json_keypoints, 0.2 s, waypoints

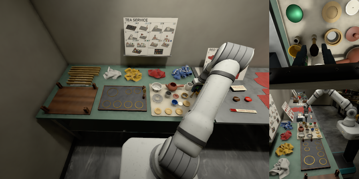R 574 -337 99, 0 0 -100, 1 100 0, 35. Base. Camera 0 152 806, 63 1 -78, 2 -100 0
{"arm": {"points": [575.0, -337.6, 219.0, 574.2, -365.2, 99.0, 574.6, -309.7, 99.1]}, "base": [0.0, 0.0, 0.000]}

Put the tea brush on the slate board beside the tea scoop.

{"arm": {"points": [574.9, -336.9, 218.5, 574.3, -353.0, 98.5, 574.6, -320.4, 98.5]}, "base": [0.2, 0.0, 0.000]}
